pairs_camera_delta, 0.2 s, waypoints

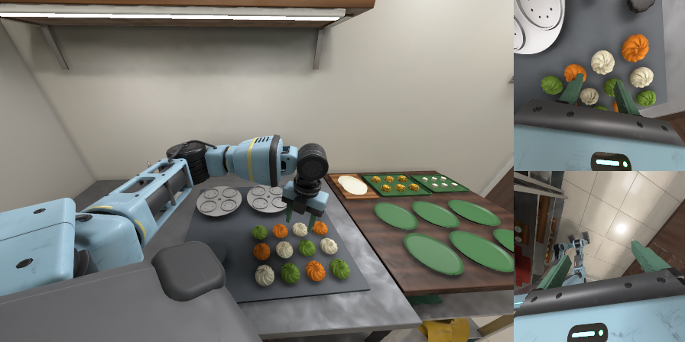R 399 267 -133, 0 85 52, 66 39 -64, 110. L 127 155 514, -1 85 53, 84 29 -45, 56. Base. Head 49 32. Camera 1311, 0 -85 -52

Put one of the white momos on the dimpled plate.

R: position x=+0 y=+0 z=+0 rotation rx=+0.0 ry=+0.0 rz=+0.0 | L: position x=+48 y=+12 z=-19 rotation rx=+0.0 ry=+0.4 rz=+0.0 | base forward=+0 left=+0 turn_left=+0.0
